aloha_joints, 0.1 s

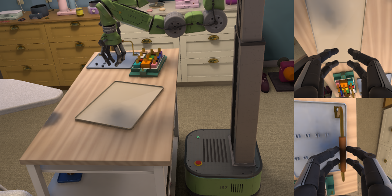R joints 10 50 22 14 22 -102 117, 671 -347 106, -2 -18 -98, -8 -98 18, 15, tips 18 -16 146, 18 15 147, -18 15 147, -18 -17 146. L joints 6 -6 81 40 64 -152 -141, 528 239 205, 0 0 -100, 94 -34 0, 22, tips 18 19 146, 18 -19 146, -18 -19 146, -18 19 147. Torso joints 724. Base. Camera 136 1559 768, 17 -85 -49, -99 -14 -9
[0.096, -0.111, 1.416, 0.698, 1.116, -2.656, -2.467, 0.17, 0.018, 0.019, 0.146, 0.018, -0.019, 0.146, -0.018, -0.019, 0.146, -0.018, 0.019, 0.147, 0.175, 0.875, 0.383, 0.238, 0.378, -1.788, 2.048, 0.12, 0.018, -0.016, 0.146, 0.018, 0.015, 0.147, -0.018, 0.015, 0.147, -0.018, -0.017, 0.146, 0.724, 0.000, 0.000, 0.000]

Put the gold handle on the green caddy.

[0.096, -0.110, 1.415, 0.698, 1.116, -2.655, -2.468, 0.18, 0.018, 0.019, 0.146, 0.018, -0.019, 0.146, -0.018, -0.019, 0.146, -0.018, 0.019, 0.147, 0.175, 0.874, 0.384, 0.239, 0.378, -1.787, 2.047, 0.00, 0.018, -0.014, 0.146, 0.018, 0.012, 0.146, -0.018, 0.013, 0.146, -0.018, -0.015, 0.146, 0.724, 0.000, 0.000, 0.000]
